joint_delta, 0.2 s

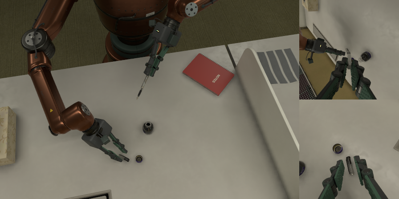R joints 80 50 -65 50 -73 59 -42, 849 -188 61, 35 44 -83, 78 -63 0, 28. L joints 123 65 -97 118 -102 37 -70, 594 -16 236, 54 -51 -67, -8 76 -65, 11. Torso joints 246. Camera 1187 -152 1138, -46 11 -88, 19 98 2

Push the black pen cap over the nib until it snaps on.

R500499498500497497504500 L493451524461554553812498
